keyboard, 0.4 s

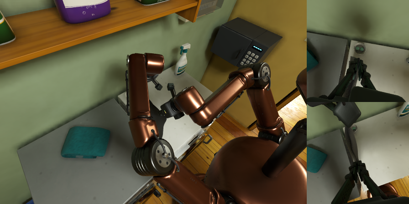R 83 623 404, -24 90 37, 83 -1 56, 5. L -38 616 572, -24 90 37, 83 -1 56, 6. Camera 842, 5 80 60, 100 -7 0

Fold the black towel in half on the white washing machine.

R> d51 f37 w35 x5 L> d51 f38 w37
